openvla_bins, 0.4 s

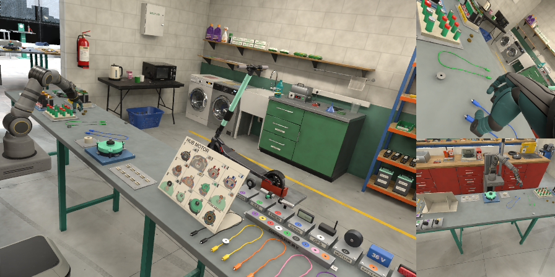R -867 -172 1931, -14 93 34, 21 -31 93, 24, tips 13 14 91, 13 64 91, 6 37 62. Base. Camera 773, 15 -93 -34

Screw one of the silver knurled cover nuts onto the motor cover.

75 132 175 134 98 116 78 128 128 128 128 128 128 128 128 128 128 128 128
